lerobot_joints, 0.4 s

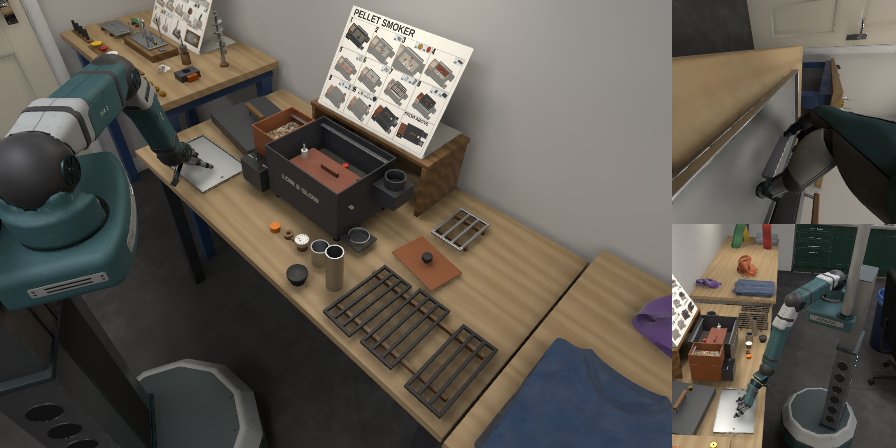R joints -72 88 70 -34 -60, 289 651 757, 65 32 -69, -44 90 0, 53, tips 15 0 125, 15 94 125, 6 43 74. Torso joints 765. Base. Camera 306 -643 1658, 24 67 -70, 94 -34 1
{"j1.pos": -72.4, "j2.pos": 87.6, "j3.pos": 69.6, "j4.pos": -33.5, "j5.pos": -59.9, "grip.pos": 55, "thumb_x.pos": 15.3, "thumb_y.pos": 0.3, "thumb_z.pos": 124.5, "index_x.pos": 15.5, "index_y.pos": 93.6, "index_z.pos": 125.4, "middle_x.pos": 6.1, "middle_y.pos": 43.2, "middle_z.pos": 73.9, "t1.pos": 765.2, "forward.pos": 0.0, "left.pos": 0.0, "turn_left.pos": 0.0}

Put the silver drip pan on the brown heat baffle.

{"j1.pos": -72.4, "j2.pos": 87.6, "j3.pos": 69.5, "j4.pos": -33.5, "j5.pos": -59.8, "grip.pos": 49, "thumb_x.pos": 15.3, "thumb_y.pos": 4.3, "thumb_z.pos": 124.5, "index_x.pos": 15.5, "index_y.pos": 88.6, "index_z.pos": 125.4, "middle_x.pos": 6.1, "middle_y.pos": 43.5, "middle_z.pos": 73.7, "t1.pos": 765.2, "forward.pos": 0.0, "left.pos": 0.0, "turn_left.pos": 0.0}
